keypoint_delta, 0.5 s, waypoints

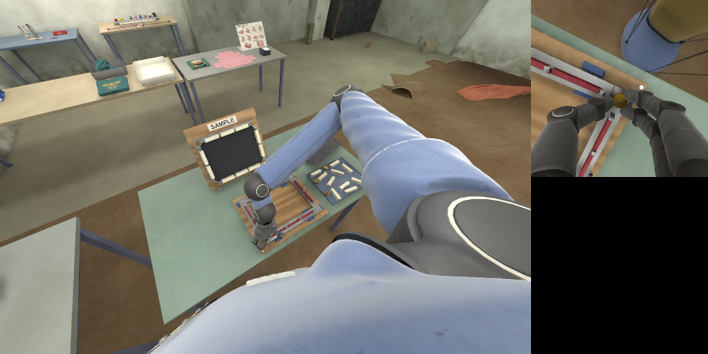R -5 822 268, -1 100 -3, -60 -3 -80, 12, tips 0 -20 175, 15 17 178, -15 12 177. Base. Camera 872, 0 80 60, 100 0 0

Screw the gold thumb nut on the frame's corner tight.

R499492499495499508507499491t500499500i500502499m500502499 B500500500
